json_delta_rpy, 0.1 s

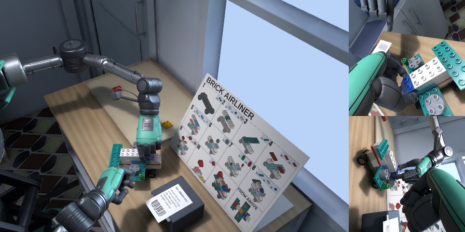R 532 -112 963, 64 31 -71, -8 94 34, 0, tips 21 44 80, 17 48 124, 6 44 75, -10 40 66, -22 39 60. L 566 37 919, -2 0 -100, 7 100 0, 14, tips 15 -27 124, 16 -68 125, 6 -45 63, -10 -43 56, -22 -42 51. Base. Camera 622 -628 1717, 4 72 -69, 100 -6 0

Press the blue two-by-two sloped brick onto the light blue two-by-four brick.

{"left": {"grip": 0.01, "thumb": {"thumb_x": -0.2, "thumb_y": 9.6, "thumb_z": 3.8}, "index": {"index_x": -1.0, "index_y": -8.7, "index_z": 4.1}}}
